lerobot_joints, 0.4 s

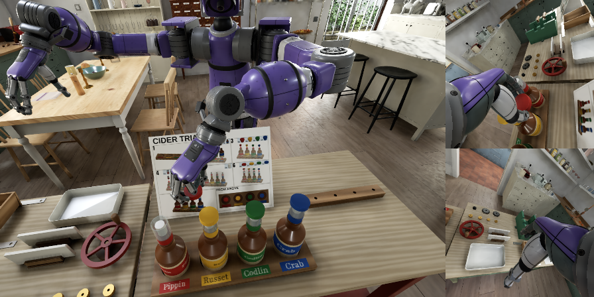R joints 106 73 -63 97 -104 81 -155, 516 -395 410, 0 0 -100, 100 -6 0, 96, tips 15 -12 123, 21 106 124, 4 106 125, -13 107 122. L joints 110 36 -94 89 73 -54 32, 594 82 266, -1 0 -100, -89 46 1, 38, tips 15 -20 124, 24 -72 125, 6 -73 125, -10 -43 56. Torso joints 486. Base. Camera 871 262 643, -74 -26 -62, -30 95 -4
{"right_j1.pos": 105.6, "right_j2.pos": 72.9, "right_j3.pos": -62.5, "right_j4.pos": 96.7, "right_j5.pos": -104.3, "right_j6.pos": 81.2, "right_j7.pos": -155.2, "right_grip.pos": 100, "right_thumb_x.pos": 15.0, "right_thumb_y.pos": -12.0, "right_thumb_z.pos": 123.1, "right_index_x.pos": 21.1, "right_index_y.pos": 105.7, "right_index_z.pos": 124.2, "right_middle_x.pos": 4.0, "right_middle_y.pos": 106.3, "right_middle_z.pos": 125.3, "right_ring_x.pos": -12.5, "right_ring_y.pos": 106.7, "right_ring_z.pos": 121.6, "left_j1.pos": 109.7, "left_j2.pos": 36.3, "left_j3.pos": -94.3, "left_j4.pos": 88.9, "left_j5.pos": 72.9, "left_j6.pos": -53.8, "left_j7.pos": 31.5, "left_grip.pos": 39, "left_thumb_x.pos": 15.4, "left_thumb_y.pos": -20.0, "left_thumb_z.pos": 124.2, "left_index_x.pos": 24.4, "left_index_y.pos": -72.3, "left_index_z.pos": 125.4, "left_middle_x.pos": 6.4, "left_middle_y.pos": -72.8, "left_middle_z.pos": 125.2, "left_ring_x.pos": -9.9, "left_ring_y.pos": -42.8, "left_ring_z.pos": 55.7, "t1.pos": 486.5, "forward.pos": 0.0, "left.pos": 0.0, "turn_left.pos": 0.0}

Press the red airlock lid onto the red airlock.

{"right_j1.pos": 105.7, "right_j2.pos": 73.0, "right_j3.pos": -62.4, "right_j4.pos": 96.8, "right_j5.pos": -104.2, "right_j6.pos": 81.3, "right_j7.pos": -155.2, "right_grip.pos": 100, "right_thumb_x.pos": 14.9, "right_thumb_y.pos": -12.0, "right_thumb_z.pos": 123.1, "right_index_x.pos": 21.1, "right_index_y.pos": 105.6, "right_index_z.pos": 124.3, "right_middle_x.pos": 3.9, "right_middle_y.pos": 106.3, "right_middle_z.pos": 125.3, "right_ring_x.pos": -12.6, "right_ring_y.pos": 106.7, "right_ring_z.pos": 121.6, "left_j1.pos": 108.4, "left_j2.pos": 19.0, "left_j3.pos": -91.4, "left_j4.pos": 59.7, "left_j5.pos": 79.6, "left_j6.pos": -53.0, "left_j7.pos": 18.2, "left_grip.pos": 24, "left_thumb_x.pos": 17.2, "left_thumb_y.pos": -40.8, "left_thumb_z.pos": 119.3, "left_index_x.pos": 22.7, "left_index_y.pos": -60.9, "left_index_z.pos": 122.6, "left_middle_x.pos": 6.1, "left_middle_y.pos": -61.3, "left_middle_z.pos": 121.4, "left_ring_x.pos": -9.9, "left_ring_y.pos": -42.4, "left_ring_z.pos": 56.1, "t1.pos": 486.1, "forward.pos": 0.0, "left.pos": 0.0, "turn_left.pos": 0.0}
